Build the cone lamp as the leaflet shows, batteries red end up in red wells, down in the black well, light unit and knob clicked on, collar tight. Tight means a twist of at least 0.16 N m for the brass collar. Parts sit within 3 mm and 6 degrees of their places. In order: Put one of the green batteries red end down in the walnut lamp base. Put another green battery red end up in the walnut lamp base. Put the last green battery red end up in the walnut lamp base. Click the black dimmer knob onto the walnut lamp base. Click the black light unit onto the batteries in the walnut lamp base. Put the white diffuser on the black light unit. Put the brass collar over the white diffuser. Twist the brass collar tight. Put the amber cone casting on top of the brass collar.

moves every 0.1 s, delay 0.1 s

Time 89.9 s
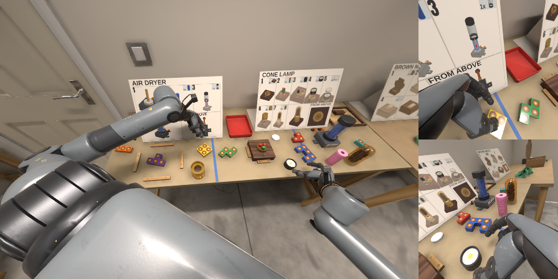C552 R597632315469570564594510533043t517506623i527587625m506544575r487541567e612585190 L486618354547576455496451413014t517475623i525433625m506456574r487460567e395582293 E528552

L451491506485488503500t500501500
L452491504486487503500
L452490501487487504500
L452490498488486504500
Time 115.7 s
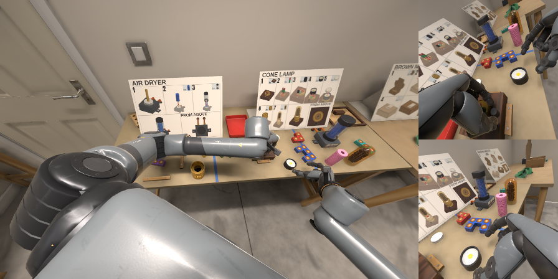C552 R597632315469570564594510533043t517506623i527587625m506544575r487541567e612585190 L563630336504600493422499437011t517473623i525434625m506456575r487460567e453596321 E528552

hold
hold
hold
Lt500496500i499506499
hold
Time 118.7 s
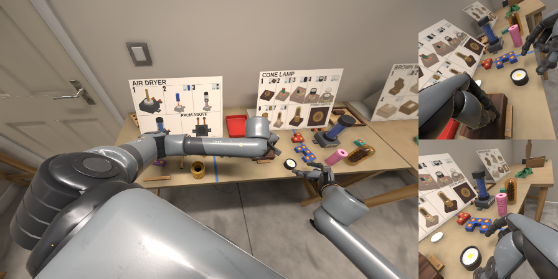C552 R597632315469570564594510533043t517506623i527587625m506544575r487541567e612585190 L564631336505600493422499437000t515460623i524451624m506456571r487460563e453597321 E528552

L499511499t504480492i499518491m500500497r500500497
L498511499m500500497r500500497
Lm500500497
Lt505482493i499519490m500500497r500499497
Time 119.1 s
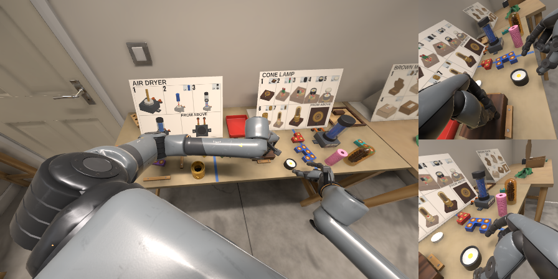C552 R597632315469570564594510533043t517506623i527587625m506544575r487541567e612585190 L564631336505600494422500437000t514458623i524452624m506456567r487460559e453597321 E528552

Lm500500497
hold
L498511499m500499498r500499499
L497511498r500499499
L497512497
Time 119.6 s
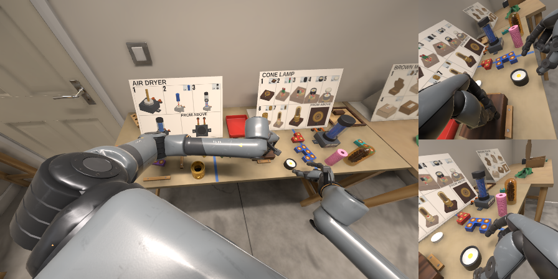C552 R597632315469570564594510533043t517506623i527587625m506544575r487541567e612585190 L564631336505600494422500437000t514458623i524452624m506455564r487458557e453597320 E528552

L497513497r500499499
L497513497
L497515496498500502500
L497516496
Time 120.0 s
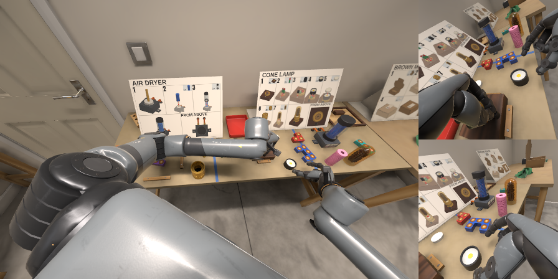C552 R597632315469570564594510533043t517506623i527587625m506544575r487541567e612585190 L564631336506600494422501437000t514457623i524452624m506455564r486457556e453597320 E528552

hold
hold
L498509498
L499502499
L500495500
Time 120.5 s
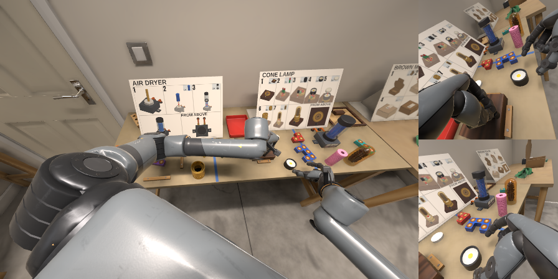C552 R597632315469570564594510533043t517506623i527587625m506544575r487541567e612585190 L564631336505600493422500437000t514457623i524452624m506455564r486457556e453597320 E528552

L501487500i498517491
L501484500
L500488500
L500494500
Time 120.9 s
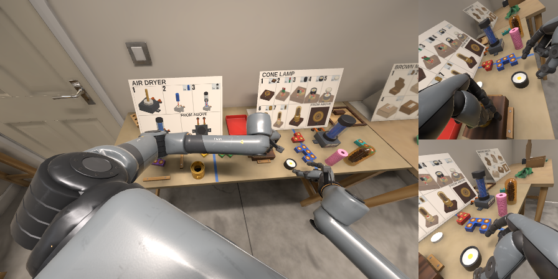C552 R597632315469570564594510533043t517506623i527587625m506544575r487541567e612585190 L564627336504600492422498437000t514457622i524452624m506455564r486457556e454595321 E528552

L500498500
hold
hold
Rt500503500i500498500 L500498500t505487495i499513494m500500501r500500501
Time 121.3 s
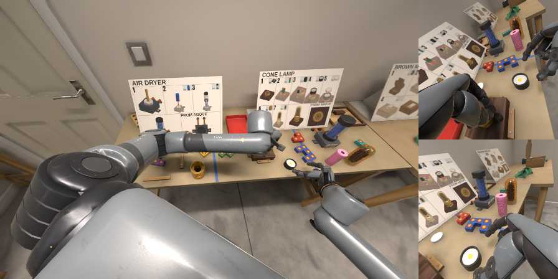C552 R597632315469570564594510533043t517506623i527587625m506544575r487541567e612585190 L564626336504600492422498437000t514457622i524452624m506455564r486457556e454595321 E528552

Rt500508501i499493500m500500499r500500498 L500496500t503504499i500495500m500501505r500502504
Rt500503500i500498500m500499500r500500499 L500488500t501523501i502474502m500502508r500500506e501493505
Rt500508500i499492500m500500498r500500498 L499480501500499500500t500529501i502472502m500500506r500502508
Rt500497500i500502500m500500501r500500501 L495469503498496497500t501526501i503473501m500500506r500502507
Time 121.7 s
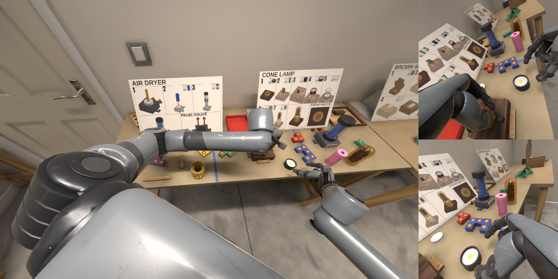C552 R597632315469570564594510533035t517511623i527582625m506543574r487541566e612585190 L564621336504600492423498437012t515474623i525433626m506457570r487458562e454593323 E528552

L491463506495494494500t501514500i501487499m500500504r500501504
Rm500500501 L487467509493491492500r500500502
L484476510492489490500t501501500m500500502r500500501
Ri500501500 L483483511492488489500
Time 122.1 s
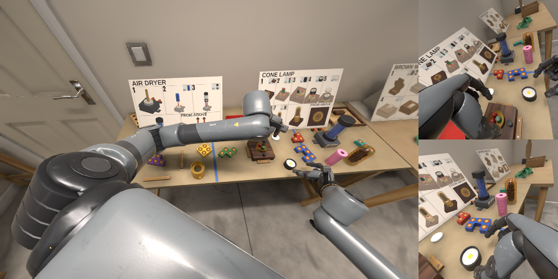C552 R597632315469570564594510533039t517508624i527584625m506544575r487541567e612585190 L559607339517597484431500427032t516487623i527420625m506457574r487459566e449593323 E528552

L484487511492488489500t501499500
L483490511492487489500i500501500
L482492511492487489500
L482493510492488489500
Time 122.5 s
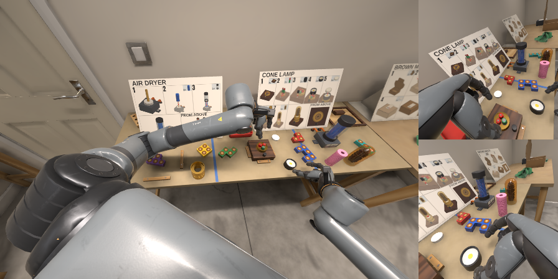C552 R597632315469570564594510533040t517508624i527584625m506544575r487541567e612585190 L553602344536591478446501416031t517487623i526421625m506456575r487460567e441598318 E528552

L481494510493488489500
L479496511494487489500
L478497511495486489500e479510480
L476499511496485489500
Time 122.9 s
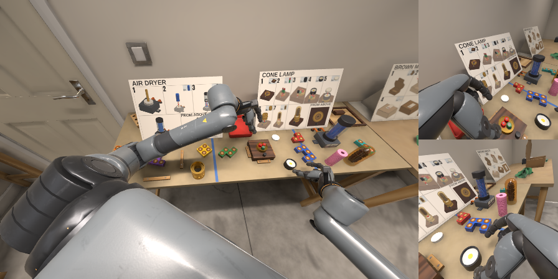C552 R597632315469570564594511533040t517508624i527584625m506544575r487541567e612585190 L545600348555581479464500407031t517487623i526421625m506456575r487460567e432602310 E528552

L475501511497485490500
L474502510497485491500
R499501501 L473503510498484492500
R496505508 L472503509499483494500
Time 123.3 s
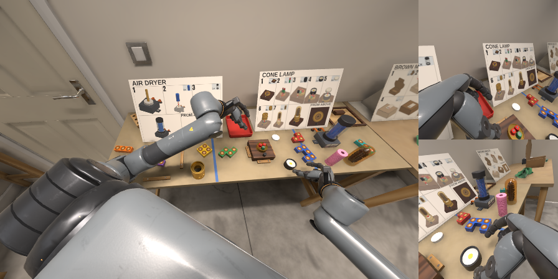C552 R597632315469570564594510533040t517508624i527584625m506544575r487541567e612585190 L534600354569572490486499401031t517487623i526421625m506456575r487460567e425607298 E528552

R492509516 L472504508500482496500
R491514520 L473505508500483498500
R491517520 L476506507500485499500
R493515514 L483507505500488500500
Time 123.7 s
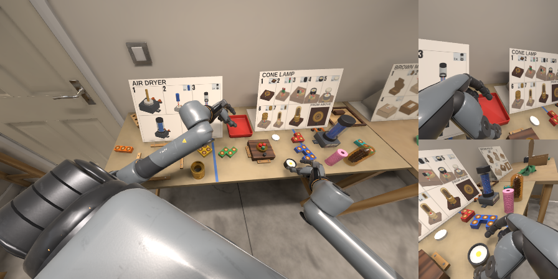C552 R593638323469570564594511533040t517508624i527584625m506544575r487541567e609593197 L523601358573568507510499401031t517487623i526421625m506456575r487460567e422611287 E528552

R496512506 L490508503500492500500
R499507501 L495505501
hold
L500500500
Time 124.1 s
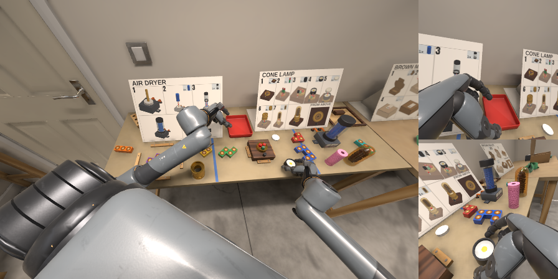C552 R592641325469570564594510533040t517508624i527584625m506544575r487541567e607596199 L520603359572568512517499402031t517487623i526421625m506456575r487460567e422612284 E528552

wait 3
R501500500t500504500i499495500
R501499500
R501499500
Rt500503500i500495500
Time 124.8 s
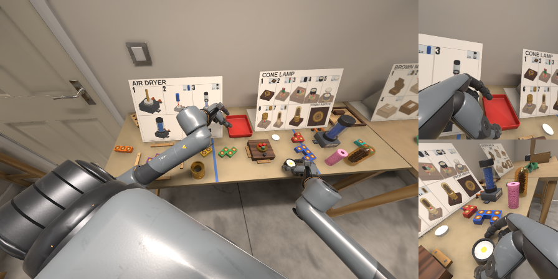C552 R593641324469570564594510533035t517511624i527580625m506544575r487541567e608595199 L520603359572568512517499402031t517487623i526421625m506456575r487460567e422612284 E528552

Ri500495500
Rt500502500i500495500
Rt500503500i500495500
Rt500504500i500495500
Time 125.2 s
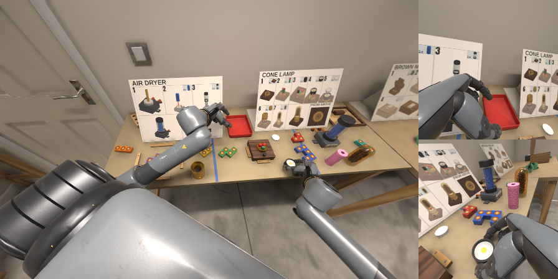C552 R593641324469570564594510533030t517513624i526575625m506544575r487541567e608595199 L520603359572568512517499402031t517487623i526421625m506456575r487460567e422612284 E528552

Rt500504500i500494500
hold
Rt501512498i499489497m500500497r500500497
Rt502520497i499482495
Rt502521496i499482494m500500497r500500497
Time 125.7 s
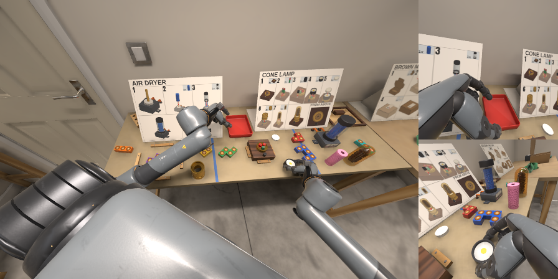C552 R593641324469570564594510533026t516515623i526572625m506544573r487541565e608595199 L520603359572568512517499402031t517487623i526421625m506456575r487460567e422612284 E528552

Rt502522496i498480494m500500497r500500497
R500499500m500500497r500500497
R500491500m500500497e505494501
R499482501t504521497m500500497r500500497e508490501
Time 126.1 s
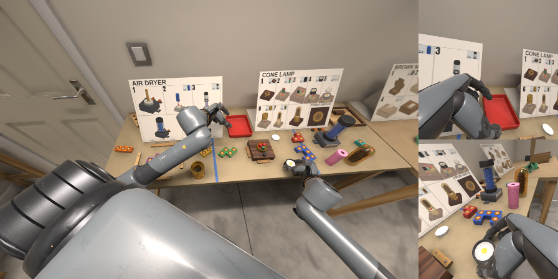C552 R593639324469570564594510533025t514516623i526572625m506544569r487541561e608594199 L520603359572568512517499402031t517487623i526421625m506456575r487460567e422612284 E528552

R496472503500499500500e509489504
R491465507501497500500m500500497r500501497e508490507
R482466515502494501500e506494515
R473471522502492501500t505521496m500500497r500501498e504498523
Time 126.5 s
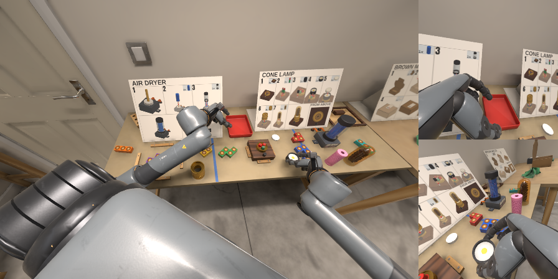C552 R589626328466569564592510538026t515516624i526572625m506544566r487541558e612591203 L520603359572568512517499402031t517487623i526421625m506456575r487460567e422612284 E528552

R467480526501491501500e500503529
R464487527501491500500e496506532
R463496525500491499500m500501499r500501499e494507533
R465502522498492499500
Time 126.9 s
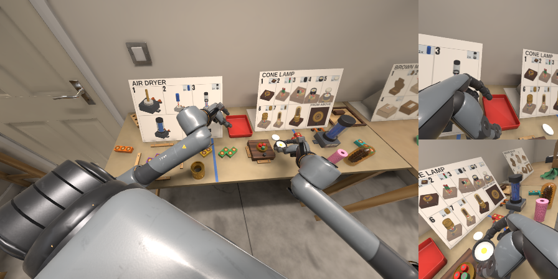C552 R573620339458569559586510550026t516516624i526572625m506544564r487542557e611593216 L520603359572568512517499402031t517487623i526421625m506456575r487460567e422612284 E528552

R472506517498493499500
R480509512499495499500
R489510506
R496509502500499500500
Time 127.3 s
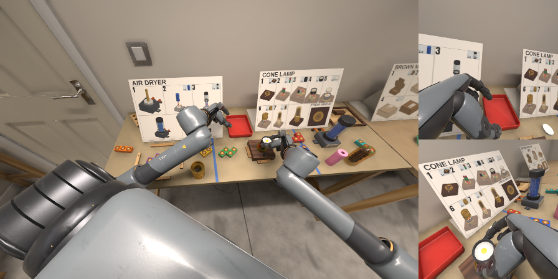C552 R564624344455571555583510556026t516516624i526572625m506545563r486543556e607595224 L520603359572568512517499402031t517487623i526421625m506456575r487460567e422612284 E528552

hold
R500502499
hold
hold
hold
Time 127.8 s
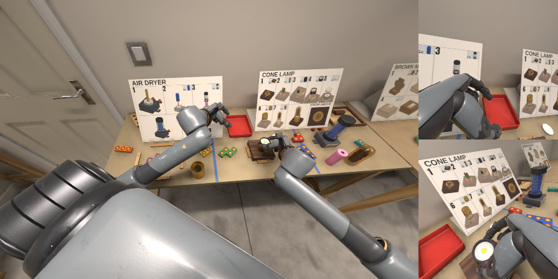C552 R564625344455570555582510556026t516516624i526572625m506545563r486543556e607596224 L520603359572568512517499402031t517487623i526421625m506456575r487460567e422612284 E528552

R500501501499500500500
R499503502
R499505501
R499505500t505521496
R500505500
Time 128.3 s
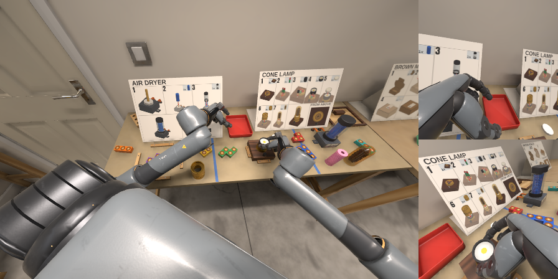C552 R564627344455571554582510556026t516516624i526572625m506545563r486543556e606597224 L520603359572568512517499402031t517487623i526421625m506456575r487460567e422612284 E528552

R500505500
R500505500
R500505500
R500505500e501499500
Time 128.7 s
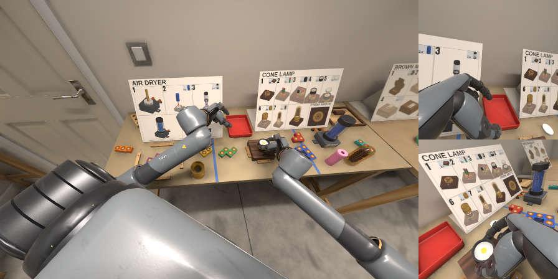C552 R563629345455571554582510556026t517515624i526572625m506545563r486543556e605597224 L520603359572568512517499402031t517487623i526421625m506456575r487460567e422612284 E528552

R500504500
R500502500
R500502500
hold
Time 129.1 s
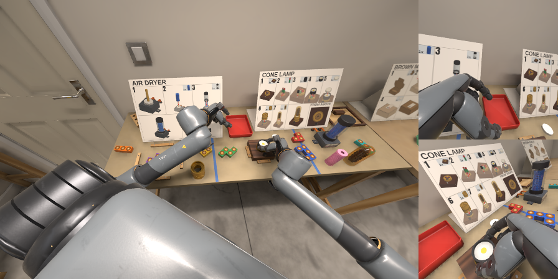C552 R564630345455571554582510556026t517515624i526572625m506545563r486543556e606597224 L520603359572568512517499402031t517487623i526421625m506456575r487460567e422612284 E528552

R500500500
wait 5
Rt503525495i498477493
Rt504536490i497467487
Rt504539488i497464485
R500502500t505539488
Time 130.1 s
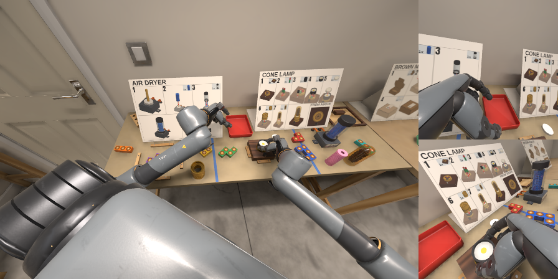C552 R564630345455571554582510556026t516516623i526572625m506545563r486543556e606597224 L520603359572568512517499402031t517487623i526421625m506456575r487460567e422612284 E528552

R500504500i497464485
R500505500
R500507500
R500509500
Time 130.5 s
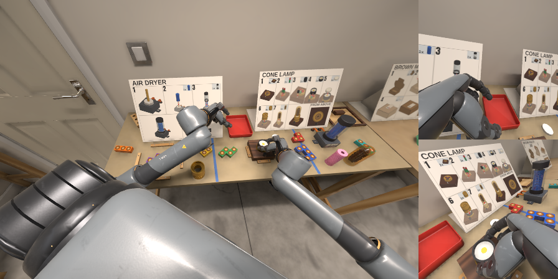C552 R563630345454571554582510556025t516517623i526572625m506545563r486543556e606597224 L520603359572568512517499402031t517487623i526421625m506456575r487460567e422612284 E528552

R500510500
R501512500
R501514501
R501515500
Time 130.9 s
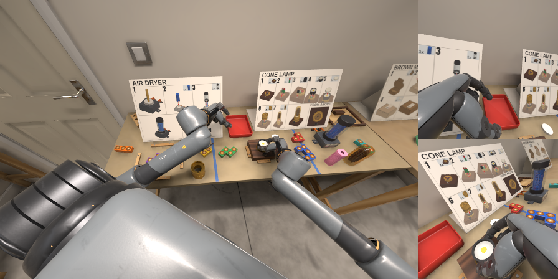C552 R564631345454570555582510556025t517517623i526572625m506545563r486543556e605598224 L520603359572568512517499402031t517487623i526421625m506456575r487460567e422612285 E528552

R500516500t503538488
R500516501
R500517501
hold
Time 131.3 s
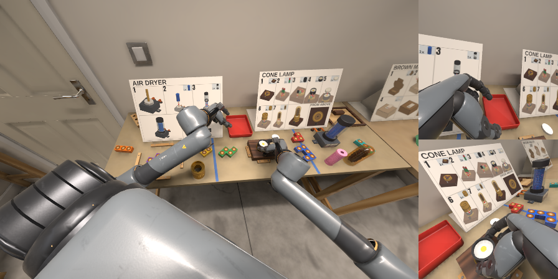C552 R564632345454570555582509556025t517517623i526572625m506545563r486543556e605599224 L520603359572568512517499402031t517487623i526421625m506456575r487460567e422612285 E528552

R501515500
hold
hold
R500505500
R500498500
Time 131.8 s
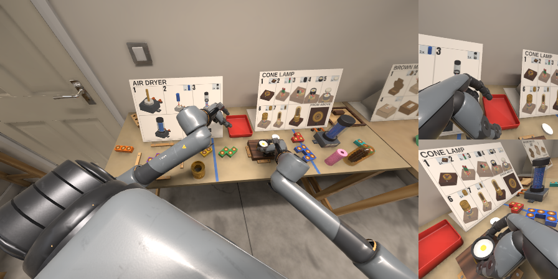C552 R564632345454570555582510556025t516517623i526572625m506545563r486543556e605599224 L520603359572568512517499402031t517487623i526421625m506456575r487460567e422612285 E528552

R500497501
hold
hold
hold
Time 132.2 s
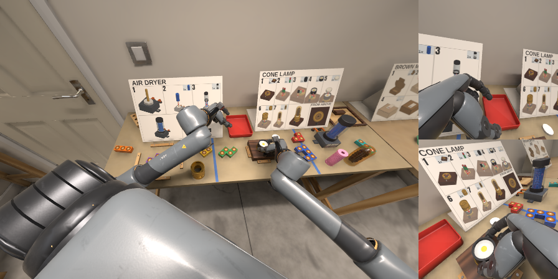C552 R563632345455571554582511556025t514517623i526572625m506545563r486543556e605598224 L520603359572568512517499402031t517487623i526421625m506456575r487460567e422612284 E528552

Rt508538488
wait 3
R501498500
hold
hold
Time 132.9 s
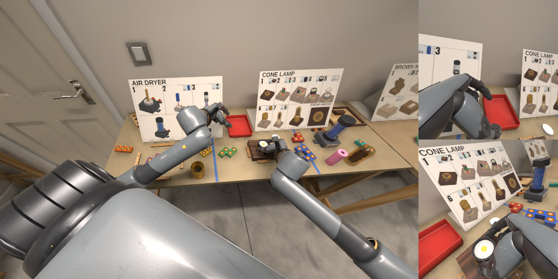C552 R563632345455571554582511556025t514517623i526572625m506545563r486543556e605598224 L520603359572568512517499402031t517487623i526421625m506456575r487460567e422612284 E528552

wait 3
R500500500500500500500
hold
R500499499t509538488i497463484
hold
R500500500
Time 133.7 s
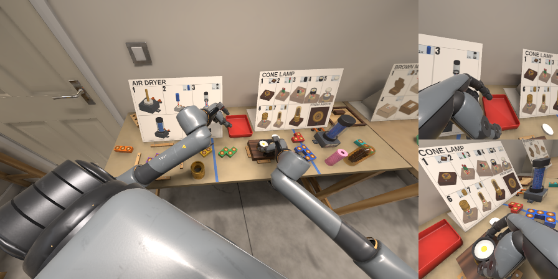C552 R563632345454571554582511556025t514517623i526572625m506545563r486543556e605598224 L520603359572568512517499402031t517487623i526421625m506456575r487460567e422612284 E528552

hold
hold
hold
R499499500t507528494i498473491 L508498503500501500500t500503500i500497500
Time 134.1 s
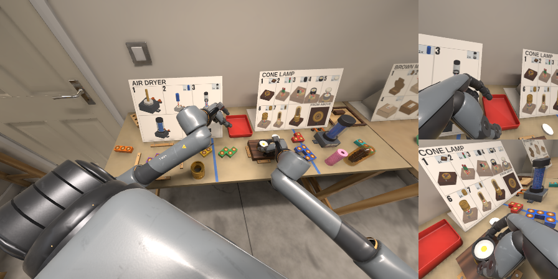C552 R564632345454571554582511556025t515517623i526571625m506545563r486543556e605598224 L520603359572568512517499402031t517487623i526421625m506456575r487460567e422612284 E528552

R499498499t502508499i499492498 L518495506499503499500
R500497500t500499500i500501500 L529493510499505498500
R500495500t500499500i500501500 L537492512499506498500
R500487500t500499500i500502500 L543491513498506498500
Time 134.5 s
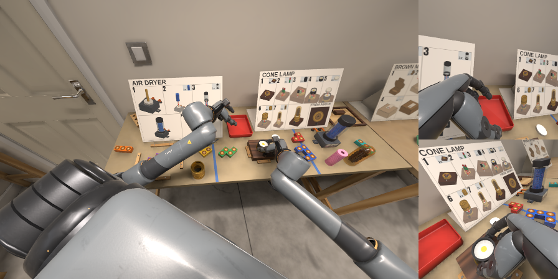C552 R563631345455571554582511556028t514515623i526573625m506545563r486543556e605598224 L529601362574567508512498401035t517489623i527419625m506456575r487460567e431612293 E528552

R501479499t501498500i500502500 L546492512498506498500
R504467497501500500500t501495500i500506500m500499502r500499502 L548496511498507498500
R508459494501501500500t502493500i501509500m500500506r500499505e513484499 L549501510498507499500e532491524
R515458488502503499500t502495500i501507500m500500506r500499505e516481492 L547508508499506502500
